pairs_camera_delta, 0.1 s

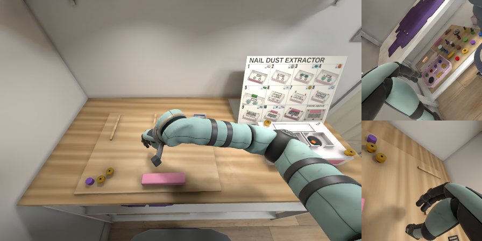R -99 100 493, 0 67 75, -80 -45 40, 35, tips 13 16 104, 20 63 105, 5 63 105. L -331 634 564, 0 66 75, 0 75 -66, 81, tips 13 10 103, 18 -89 104, 3 -89 105. Base. Head 0 38. Camera 1311, 0 -66 -75

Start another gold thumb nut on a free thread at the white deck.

R: position x=-50 y=+17 z=-11 rotation rx=-0.1 ry=-6.3 rz=-6.4 grip=+1 thumb thumb_x=+0 thumb_y=+0 thumb_z=+0 index index_x=+0 index_y=+0 index_z=+0 middle middle_x=+0 middle_y=+0 middle_z=+0 | L: position x=+0 y=+0 z=+0 rotation rx=+0.0 ry=-0.1 rz=+0.1 | base forward=+0 left=+0 turn_left=+0.0
